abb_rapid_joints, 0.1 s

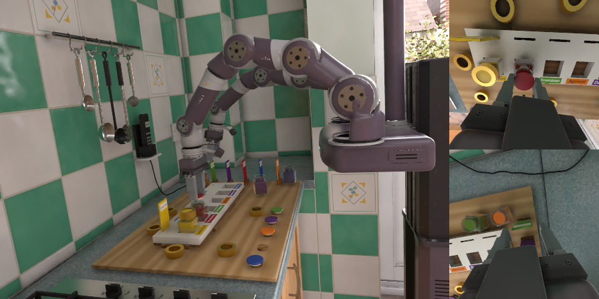R joints 18 65 5 52 6 45 -21, 642 -364 149, 24 -1 -97, -1 -100 1, 62. L joints -9 48 16 77 0 38 1, 533 113 125, 1 0 -100, -14 -99 0, 40. Torso joints 882. Base. Camera 122 1064 443, 30 -94 -18, -95 -29 -10
T_ROB_R: MoveAbsJ [18.2,65.2,5.2,51.8,5.5,44.6,-21.3], vmax, fine, tool0;
T_ROB_R: g_MoveTo 62.4;
T_ROB_L: MoveAbsJ [-9.1,48.5,15.6,76.9,-0.1,38.5,1.0], vmax, fine, tool0;
T_ROB_L: g_MoveTo 40.4;
Set_torso [881.8];
Set_base [0.0,0.0,0.0];

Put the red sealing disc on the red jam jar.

T_ROB_R: MoveAbsJ [18.1,66.1,4.8,50.8,5.7,45.3,-21.3], vmax, fine, tool0;
T_ROB_L: MoveAbsJ [-9.1,48.8,15.6,76.7,-0.1,38.3,1.0], vmax, fine, tool0;
T_ROB_L: g_MoveTo 30.5;
Set_base [0.1,0.0,0.0];
